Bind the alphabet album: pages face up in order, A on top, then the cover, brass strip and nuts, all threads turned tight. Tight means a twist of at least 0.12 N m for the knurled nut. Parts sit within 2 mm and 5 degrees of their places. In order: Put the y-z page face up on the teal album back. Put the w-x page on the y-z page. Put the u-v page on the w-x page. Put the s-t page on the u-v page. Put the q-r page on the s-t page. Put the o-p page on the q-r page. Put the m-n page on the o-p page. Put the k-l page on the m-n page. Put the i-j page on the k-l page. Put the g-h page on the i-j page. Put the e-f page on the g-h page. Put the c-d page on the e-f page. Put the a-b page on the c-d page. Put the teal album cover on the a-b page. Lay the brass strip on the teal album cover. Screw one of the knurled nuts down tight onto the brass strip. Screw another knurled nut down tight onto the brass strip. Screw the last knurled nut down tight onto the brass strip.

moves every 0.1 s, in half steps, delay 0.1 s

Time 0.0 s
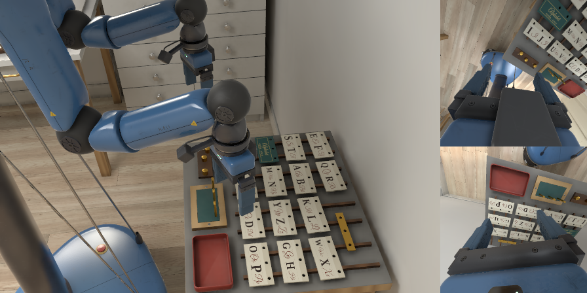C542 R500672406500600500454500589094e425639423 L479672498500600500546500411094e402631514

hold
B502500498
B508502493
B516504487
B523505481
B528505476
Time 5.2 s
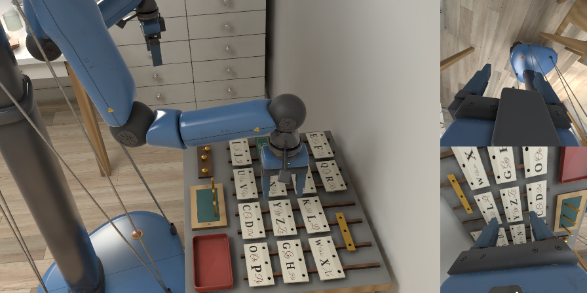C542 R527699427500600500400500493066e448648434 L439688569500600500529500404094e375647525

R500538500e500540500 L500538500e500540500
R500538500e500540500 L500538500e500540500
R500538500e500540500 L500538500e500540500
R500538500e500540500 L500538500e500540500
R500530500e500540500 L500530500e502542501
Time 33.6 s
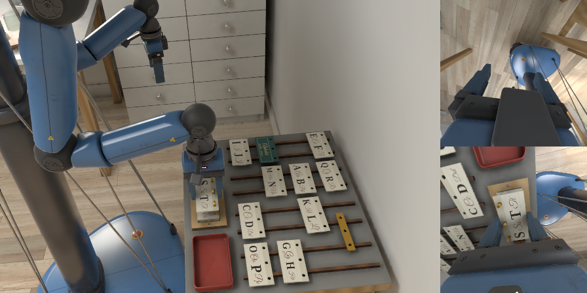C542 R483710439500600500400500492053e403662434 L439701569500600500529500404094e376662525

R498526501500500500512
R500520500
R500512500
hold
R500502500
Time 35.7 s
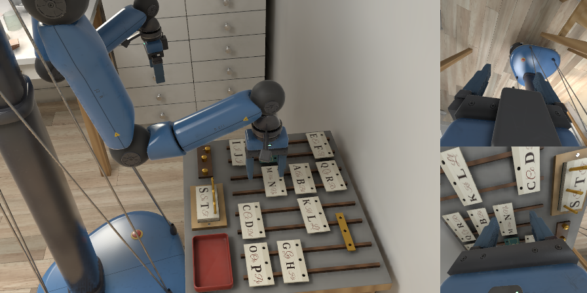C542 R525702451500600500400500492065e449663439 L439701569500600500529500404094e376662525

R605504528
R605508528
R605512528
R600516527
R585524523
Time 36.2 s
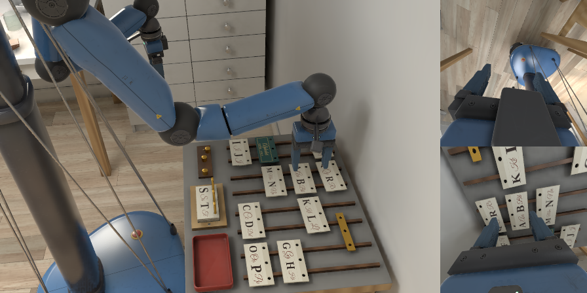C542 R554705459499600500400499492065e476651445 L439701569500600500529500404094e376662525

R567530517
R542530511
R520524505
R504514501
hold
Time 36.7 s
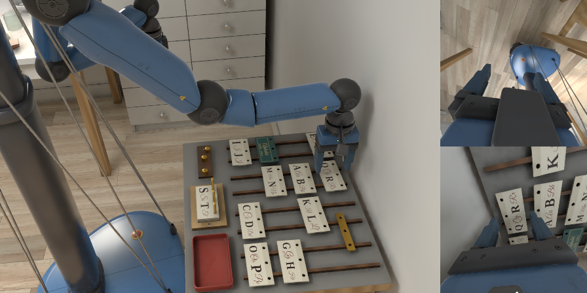C542 R564712462500600500400500492065e486643447 L439701569500600500529500404094e376662525

R499500498
hold
R500504500
R500514500500496500500
R498524501
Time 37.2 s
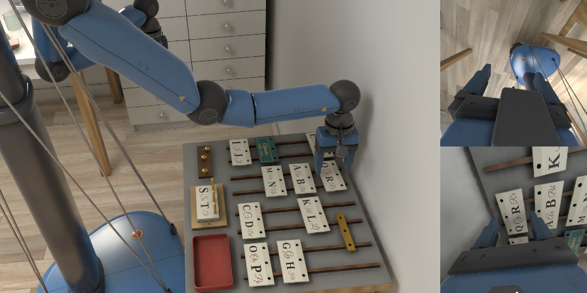C542 R564713462500600500400500491065e486643447 L439701569500600500529500404094e376662525

R498524501500496500500
R500520500
R500514500
hold
R500502500
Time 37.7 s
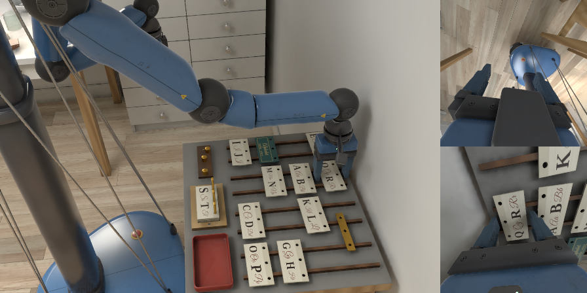C542 R564718462500600500401500490065e487643447 L439701569500600500529500404094e376662525

R500500500500500500485
hold
hold
hold
hold
hold
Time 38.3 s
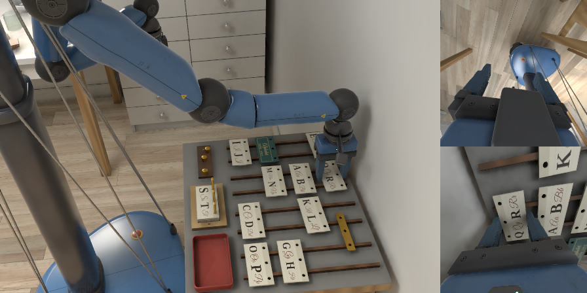C542 R564718462500600500401500490053e487642447 L439701569500600500529500404094e376662525

R500498500
R500486500
R496472499500502500500
R478456494
R457444487
R430448479
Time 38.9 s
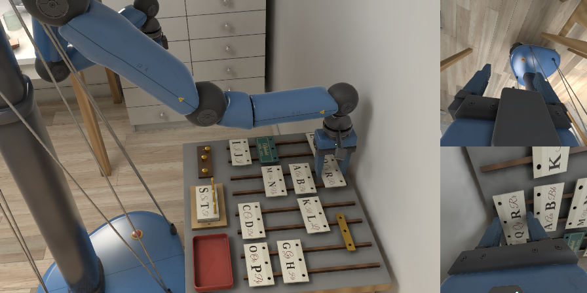C542 R561711461500600500400500490053e481648446 L439701569500600500529500404094e376662525

R411460476
R400474473
R397484472
R399492471
R397496472501502502500
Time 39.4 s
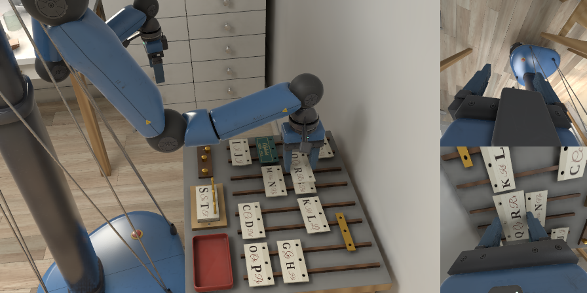C542 R536702454501600500400501491053e456661441 L439701569500600500529500404094e376662525

R397498472
R397500472
R395502470
R397502472
R399500471
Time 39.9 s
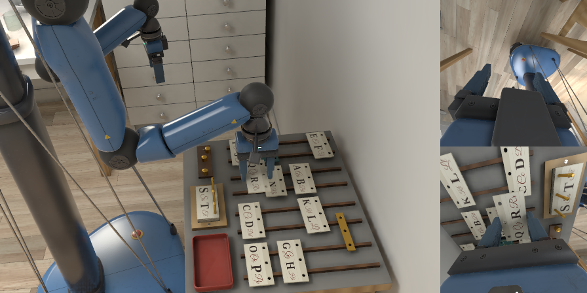C542 R508702446500600500400500492053e429666436 L439701569500600500529500404094e376662525

R402500472
R413500476
R429500482498502501500
R451502486
R471506491
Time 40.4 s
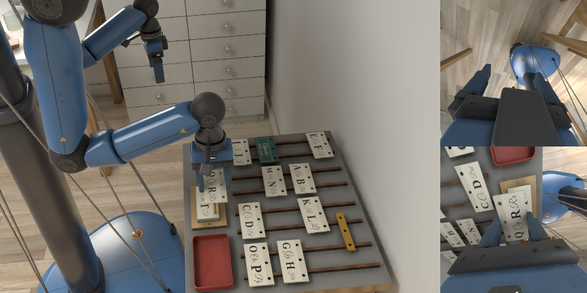C542 R485702440500600500400500492053e406663435 L439701569500600500529500404094e376662525

R487504497
hold
R502500499
hold
hold
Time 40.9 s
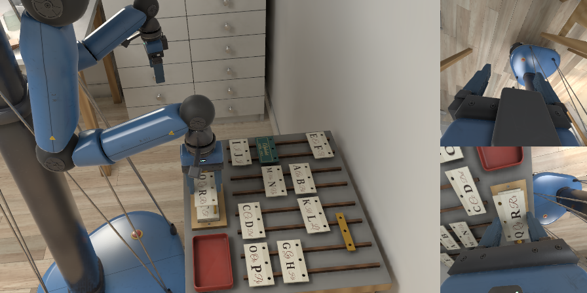C542 R482703439500600500400500492053e405663435 L439701569500600500529500404094e376662525

hold
R501502504
R502504506
R501506504
R500508500
R498512501
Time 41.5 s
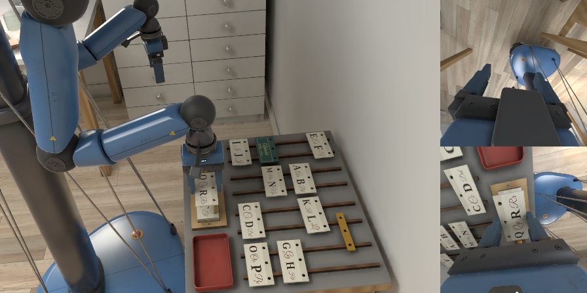C542 R483704439500600499400500492053e405663434 L439701569500600500529500404094e376662525

R498514501
R500516500
R500518500
R500520500
R500522500
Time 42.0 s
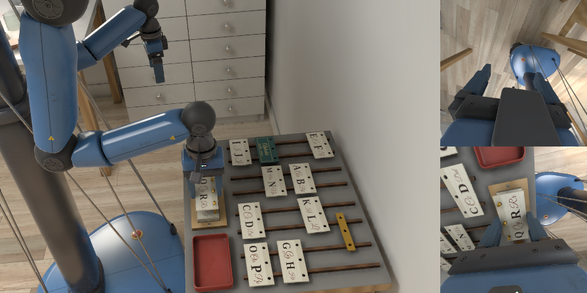C542 R482708440500600500400500492054e404662434 L439701569500600500529500404094e376662525

R500524500
R500524500500500500512
R498518501
R500510500
R500504500
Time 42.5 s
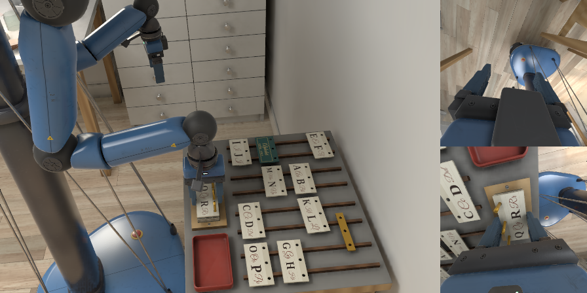C542 R482714440500600500400500492053e403662434 L439701569500600500529500404094e376662525

hold
R500500500
hold
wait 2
R500488500
R501474496
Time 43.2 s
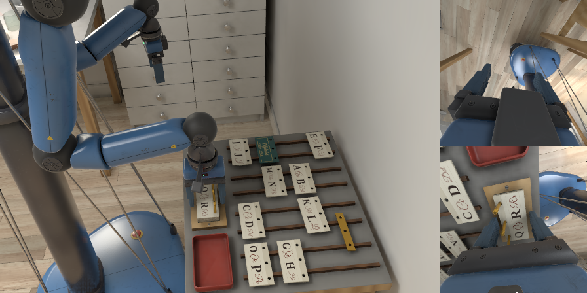C542 R482714440500600500400500492065e403662434 L439701569500600500529500404094e376662525

R510458483
R522450467
R539456446
R549470427
R555484419
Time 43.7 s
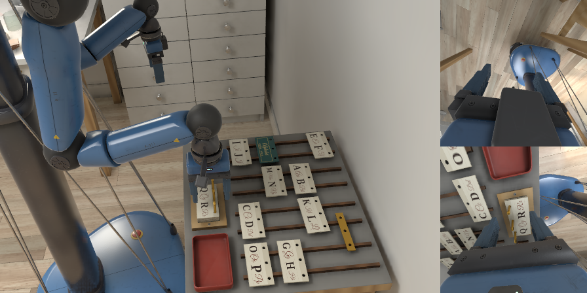C542 R489703430500600500400500492065e413664438 L439701569500600500529500404094e376662525

R556494417500500500500
R554500417
R554504415
R554510417
R552518424
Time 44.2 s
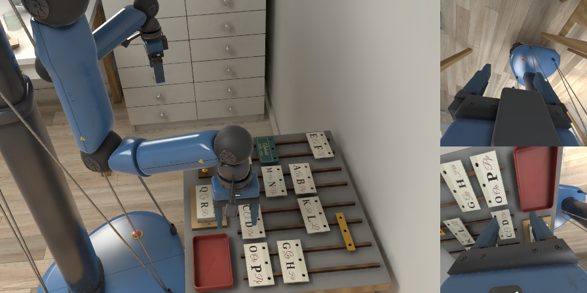C542 R504703407500600500400500492065e434665434 L439701569500600500529500404094e376662525

R542530439
R530538457
R517534477
R506524490
R499512498
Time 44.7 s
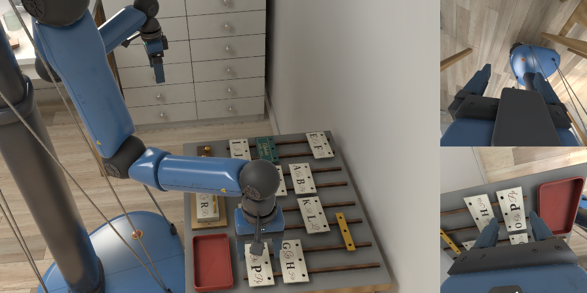C542 R512711395500600500400500492065e441664429 L439701569500600500529500404094e376662525

hold
hold
hold
R500514500
R500526500
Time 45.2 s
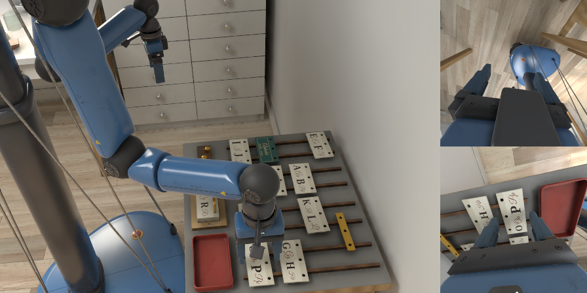C542 R512712395500600500400500492065e441664430 L439701569500600500529500404094e376662525

R498528501
R500522500
R500512500
R500504500
R500502500
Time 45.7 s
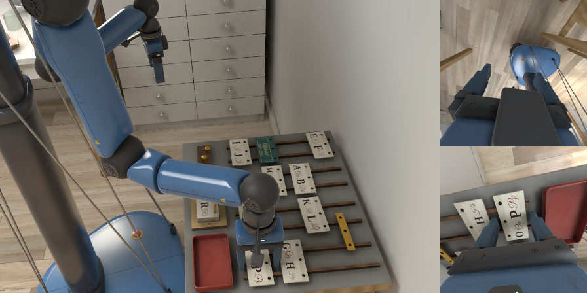C542 R512718395500600500400500492065e440664430 L439701569500600500529500404094e376662525

hold
hold
R500498500500500500485
hold
R500500500
hold
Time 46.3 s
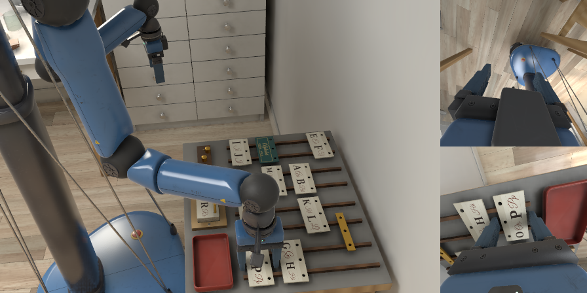C542 R512718395500600500400500492053e440664430 L439701569500600500529500404094e376662525

R500498500
R500488500
R499476502
R492458510
R483444523
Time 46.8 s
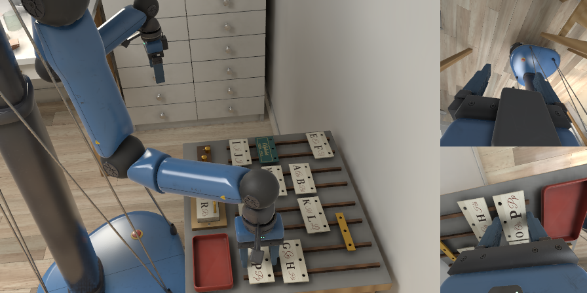C542 R511713396500600500400500492053e440665430 L439701569500600500529500404094e376662525

R470444543
R458454561
R449470574
R447484580
R445494581
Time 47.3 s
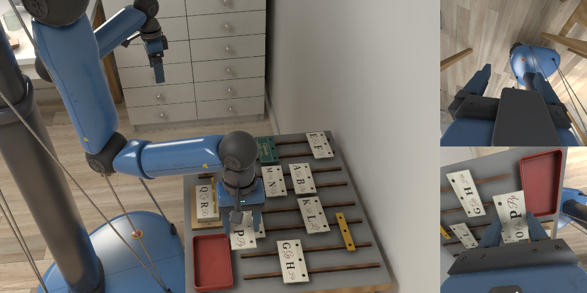C542 R500702412500600499400500492053e427666436 L439701569500600500529500404094e376662525

R445500581
R445502581
R446502577
R454500566
R464502553
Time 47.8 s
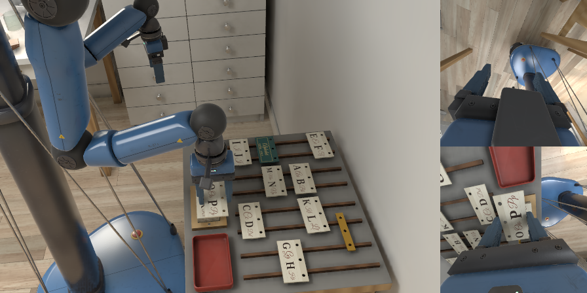C542 R486702433500600499400500492053e409664437 L439701569500600500529500404094e376662525

R477504537
R485506523
R492504510
hold
hold
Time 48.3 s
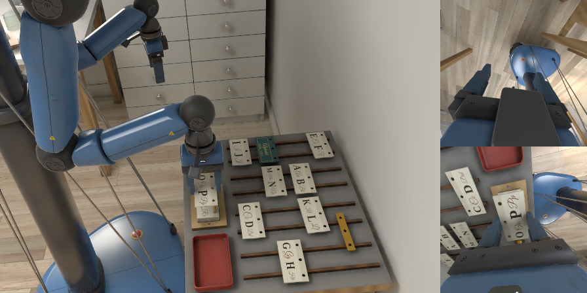C542 R482703439500600500400500492053e404663435 L439701569500600500529500404094e376662525

R501502504
R502504506
R501506504
R501508502
R500512500
R500514500
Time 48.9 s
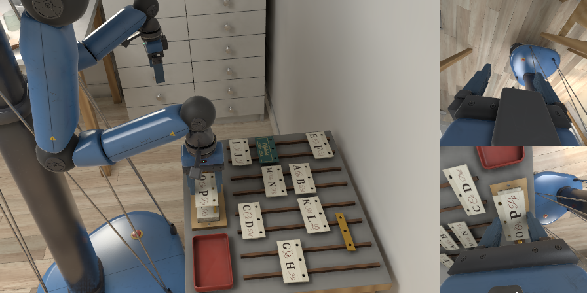C542 R482704440500600500400500492053e404662434 L439701569500600500529500404094e376662525

R500516500
R500518500
R500524500
R500532500500500500512
R498528499
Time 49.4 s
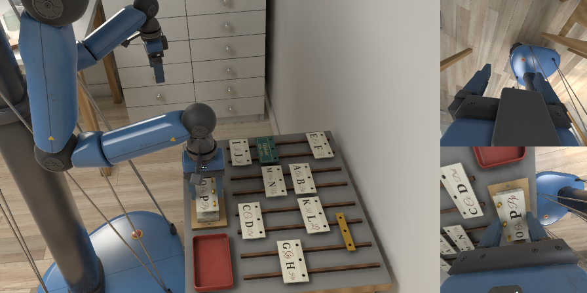C542 R483710440500600500400500492053e403662434 L439701569500600500529500404094e376662525

R498518499
R500508500
hold
hold
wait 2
R500486500
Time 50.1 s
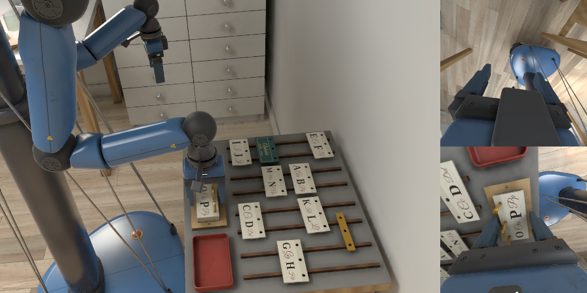C542 R482714439500600500400500492065e403662434 L439701569500600500529500404094e376662525

R504470501
R519454509
R540444518
R567458528
R588482536
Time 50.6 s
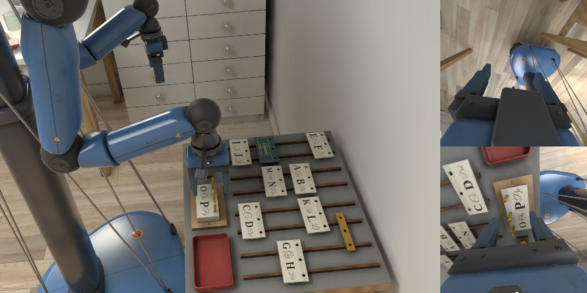C542 R489703442500600500400500492065e414665434 L439701569500600500529500404094e376662525

R596498543
R599504544
R596510543
R591516540
R577526533
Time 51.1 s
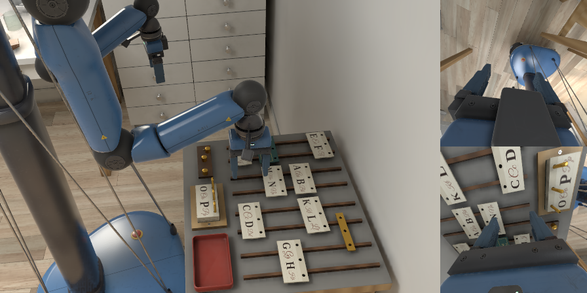C542 R515704454499600500400499492065e441664439 L439701569500600500529500404094e376662525

R559534526
R535532515
R514524507
R502514501
hold
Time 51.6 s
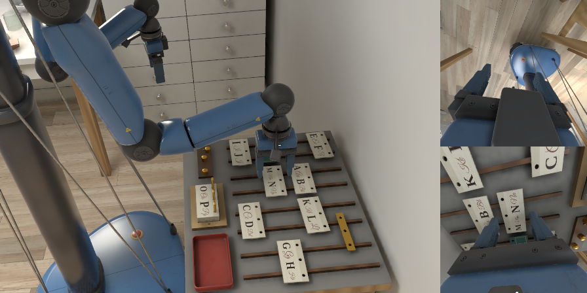C542 R526712459499600500400499492065e449663441 L439701569500600500529500404094e376662525

hold
hold
R500512500500502500500
R500526500500506500500
R500528500
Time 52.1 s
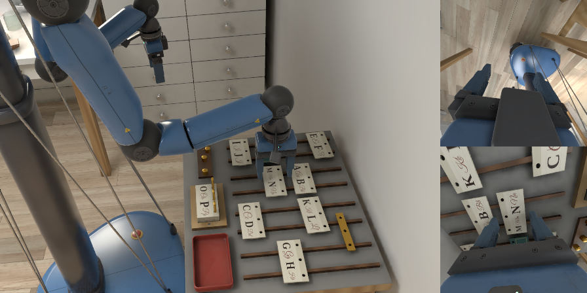C542 R526714459500600500400500494065e449663441 L439701569500600500529500404094e376662525

R500520500
R500512500
R498506501
hold
R500500500
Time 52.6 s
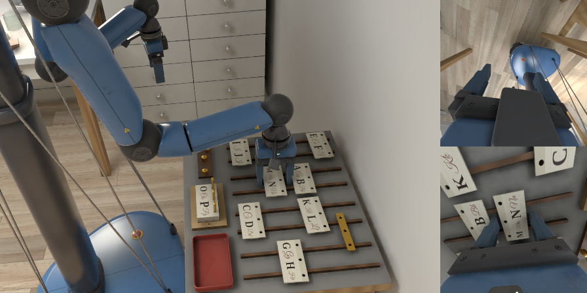C542 R526718459500600500400500495065e448663441 L439701569500600500529500404094e376662525

R500500500500500500485
hold
hold
hold
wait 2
R500496500
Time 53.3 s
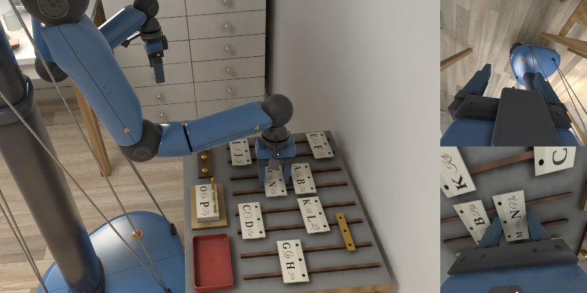C542 R526718459500600500400500495053e448663441 L439701569500600500529500404094e376662525

R499486498
R497474497
R481456493
R463444485500498500500
R439448473
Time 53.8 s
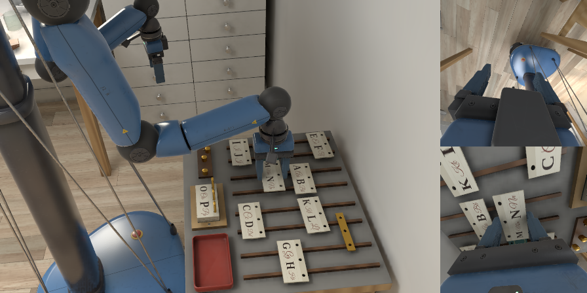C542 R522709457500600500400500494053e445664440 L439701569500600500529500404094e376662525

R419460461
R410474458
R406484457
R406492457
R408496458501498502500
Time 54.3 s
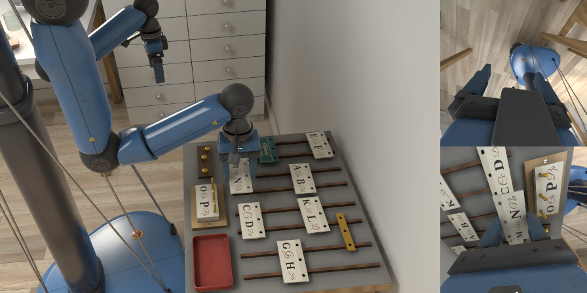C542 R498702446500600500400500494053e422665435 L439701569500600500529500404094e376662525

R420498465
R435500472498498501500
R455504479
R474504486
R488502495
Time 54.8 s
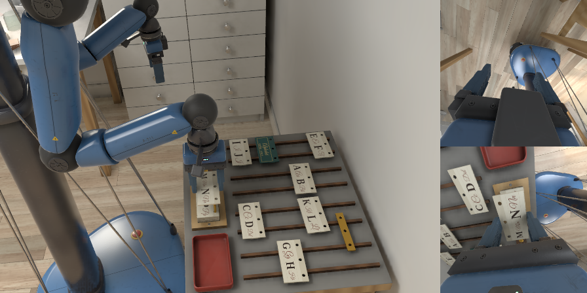C542 R483702439500600500400500493053e405663435 L439701569500600500529500404094e376662525

hold
hold
hold
R501502502
R502506506
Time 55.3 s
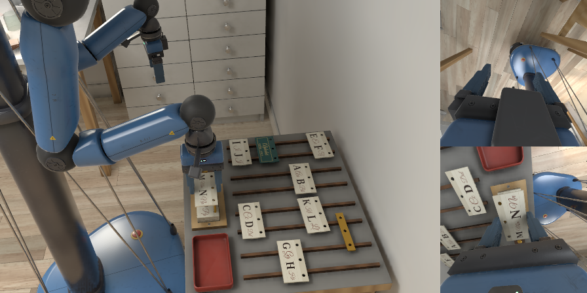C542 R482703439500600500400500493053e405663435 L439701569500600500529500404094e376662525

R501508504
R501508502
R500512500
R500514500
R500516500
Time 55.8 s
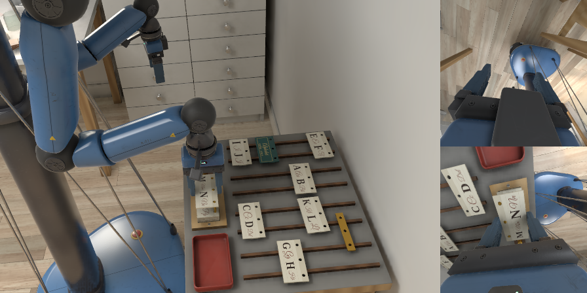C542 R482706439500600500400500493053e404662434 L439701569500600500529500404094e376662525

R500518500
R498522501
R500528500500500500512
R500524500
R500516500
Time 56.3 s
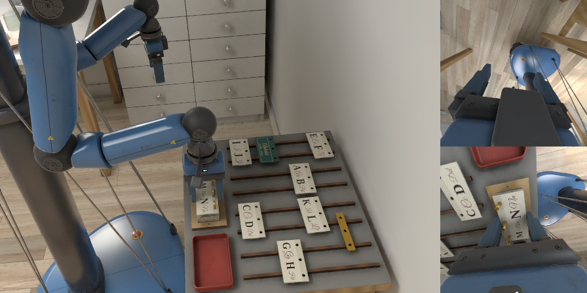C542 R482712440500600500400500493056e403662434 L439701569500600500529500404094e376662525

hold
hold
hold
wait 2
R500488500
R502474499
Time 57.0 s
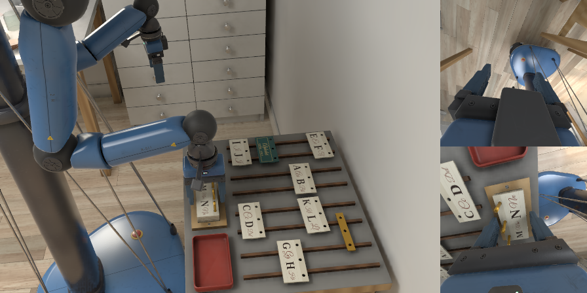C542 R482712440500600500400500493065e403662434 L439701569500600500529500404094e376662525

R518458497
R538450494
R565460489
R587480485
R597494484
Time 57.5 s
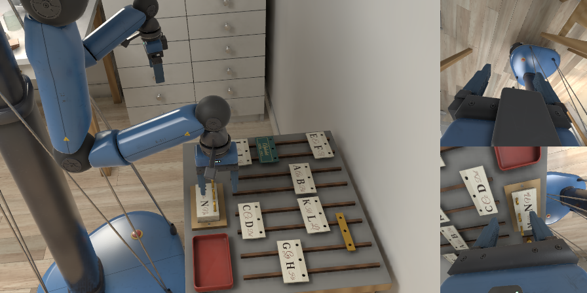C542 R496702437500600500400500493065e419665436 L439701569500600500529500404094e376662525

R599498484
R599500484
R599502484
R597506484
R597508484
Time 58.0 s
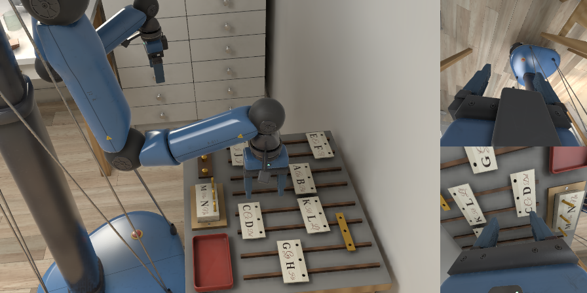C542 R523703433499600500400499493065e446664435 L439701569500600500529500404094e376662525

R597514484
R593518483
R577524488
R558528491
R532526496
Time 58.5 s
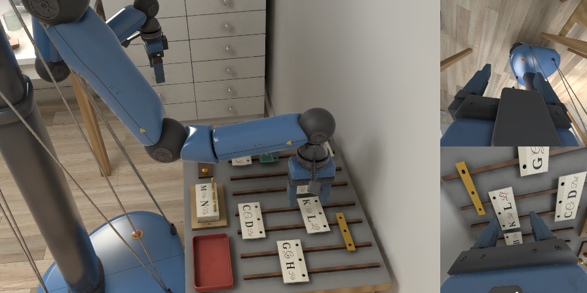C542 R546709429499600500400499493065e467657434 L439701569500600500529500404094e376662525

R514522498
hold
R500502500
R500500500
hold
R500502500
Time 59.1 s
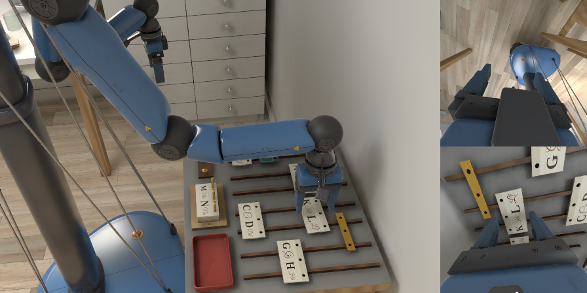C542 R548712429500600500400500493065e468656434 L439701569500600500529500404094e376662525

R500512500500496500500
R498524501500494500500
R498526501
R498522501
R500512500
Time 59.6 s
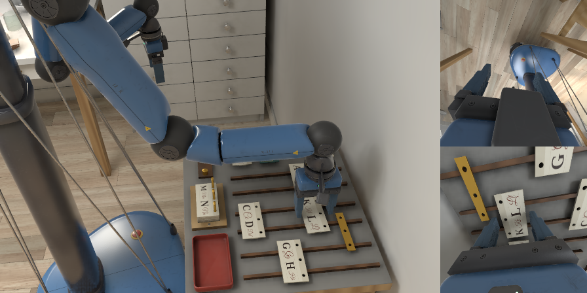C542 R547717429500600500401500490065e468656434 L439701569500600500529500404094e376662525

R500506500
hold
hold
R500500500500500500485
hold
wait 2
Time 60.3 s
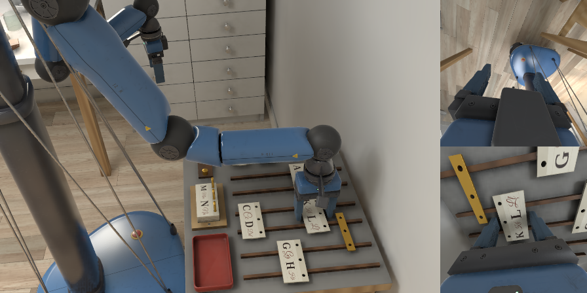C542 R547718429500600500401500490064e468656434 L439701569500600500529500404094e376662525

hold
hold
R499496498
R498484499
R494470502
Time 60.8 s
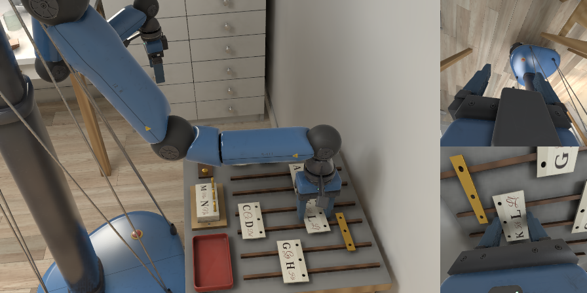C542 R547717429500600500401500490053e468656434 L439701569500600500529500404094e376662525

R474454505
R448444508
R423448512500502500500
R403462516
R393476516
